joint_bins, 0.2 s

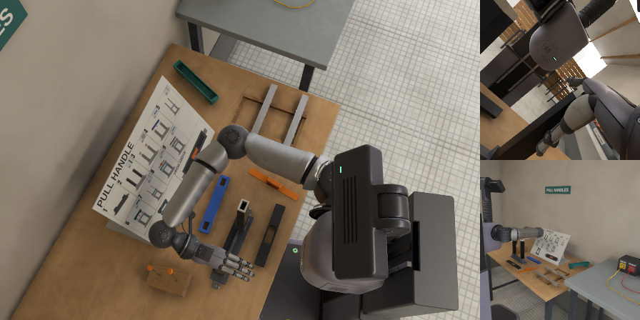R joints 88 23 84 90 -23 -95 -99, 303 44 167, -53 13 -84, -81 23 54, 81, tips 5 -22 97, 21 109 93, 3 115 97, -13 111 92. Torso joints 677. Base. Camera 268 224 1349, 4 -37 -93, -99 -14 1

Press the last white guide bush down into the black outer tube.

123 128 130 127 123 128 128 255 128 128 128 128 128 128 128 128 128 128 128 128 128 128 128 128
